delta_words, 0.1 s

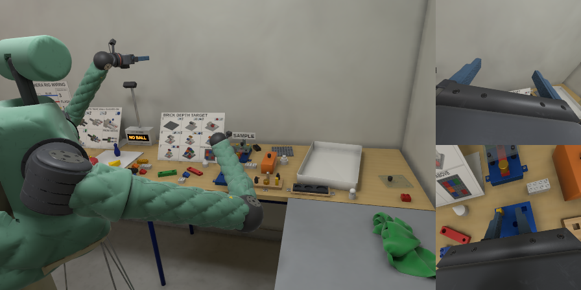R 1 673 1395, 20 75 63, 95 0 -30, 30. L -423 139 1581, 62 7 78, 78 2 -62, 110. Base. Camera 767, -3 39 92, 100 9 0

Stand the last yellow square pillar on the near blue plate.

R right 36 up 5 near 34 tipaway 0 close 1 L right 0 tipaway 0 B500500500
